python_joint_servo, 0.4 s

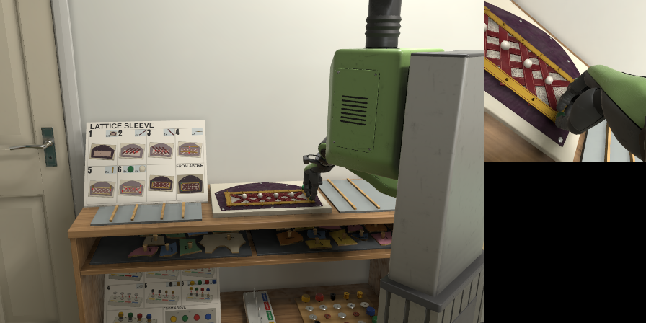R joints -7 26 126 -87 42, 423 -301 52, 3 -3 -100, 85 -52 4, 8, tips 15 35 124, 24 57 125, 7 58 126, -10 41 61. Torso joints 750. Base. Camera -391 801 548, 69 -67 -27, -69 -72 0
arm.servo_j([-0.129, 0.445, 2.205, -1.521, 0.729])
arm.gripper.move(0.008)
arm.move_thumb(0.015, 0.035, 0.124)
arm.move_index(0.024, 0.057, 0.125)
arm.move_middle(0.007, 0.058, 0.126)
arm.move_ring(-0.010, 0.041, 0.061)
torso.move(0.750)
base.move(0.000, 0.000, 0.000)

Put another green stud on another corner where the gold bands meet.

arm.servo_j([-0.106, 0.454, 2.223, -1.548, 0.740])
arm.gripper.move(0.024)
arm.move_thumb(0.015, 0.027, 0.125)
arm.move_index(0.024, 0.067, 0.126)
arm.move_middle(0.007, 0.067, 0.126)
arm.move_ring(-0.010, 0.040, 0.064)
